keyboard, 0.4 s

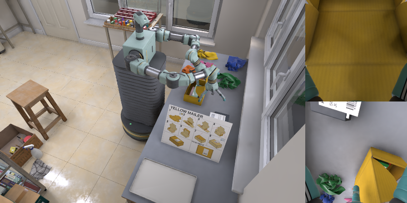R 416 1115 1038, 13 99 -6, -80 14 58, 142, tips 0 -104 132, 89 51 134, -89 51 133. L 412 1076 1202, 60 75 -28, 3 33 94, 142, tips 0 102 133, 88 -51 134, -88 -51 134. Base. Camera 2036, -2 75 67, 100 3 0

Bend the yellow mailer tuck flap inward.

R> a1 r1 thumb 0 1 0 L> a4 f34 w1 k4 l8
